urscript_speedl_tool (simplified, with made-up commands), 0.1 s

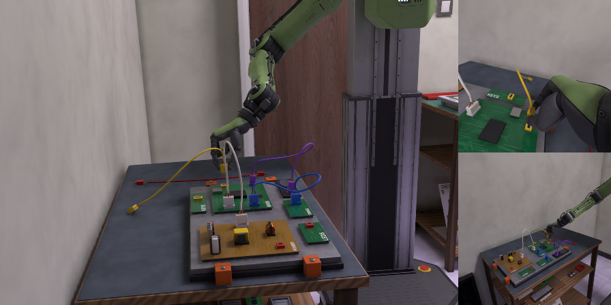R -35 396 1284, -9 91 -40, -100 -9 2, 6, tips 16 32 124, 16 59 125, 7 45 62, -10 43 56. Base. Camera 1271, -1 27 96, 100 5 0

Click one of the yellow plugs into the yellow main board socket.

speedl(in_tool([-0.023, -0.008, 0.050, 0.00, 0.00, 0.00]), a=5)
rq_move(255)
set_thumb([0.000, 0.000, 0.000])
set_index([0.000, 0.000, 0.000])
set_middle([0.000, 0.000, 0.000])
set_ring([0.000, 0.000, 0.000])
set_base([0.000, 0.000, 0.00])
